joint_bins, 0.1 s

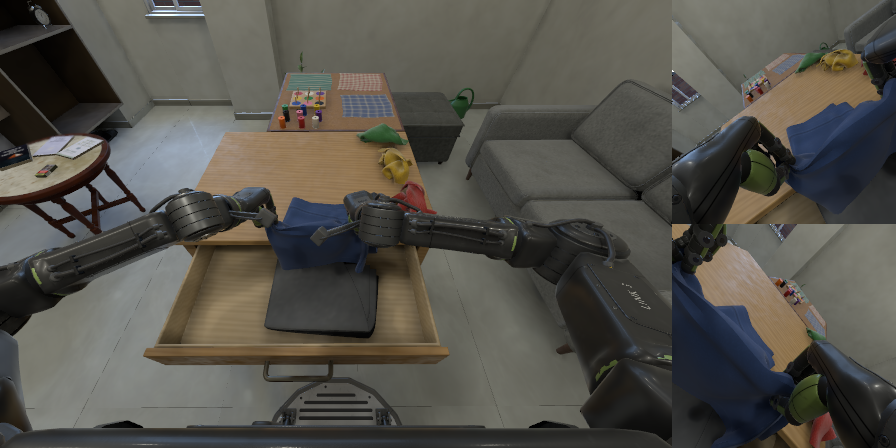R joints 67 30 -83 116 21 -84 69, 495 -49 865, 24 -9 -97, 95 24 21, 3, tips 16 28 124, 21 48 125, 3 45 125, -12 46 122, -28 87 110. L joints 55 55 -65 125 33 -65 64, 485 155 887, 18 -16 -97, -97 14 -20, 0, tips 10 -42 121, 22 -49 125, 4 -61 123, -12 -56 120, -28 -86 110. Torso joints 372. Base. Head 0 50. Camera 100 1 1336, 64 0 -77, 0 -100 0

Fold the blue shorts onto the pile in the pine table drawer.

127 129 126 130 120 130 128 0 128 128 128 128 128 128 128 128 128 128 128 128 128 128 128 124 129 128 130 119 132 131 0 128 128 128 128 128 128 128 128 128 128 128 128 128 128 128 128 128 128 128 128 128
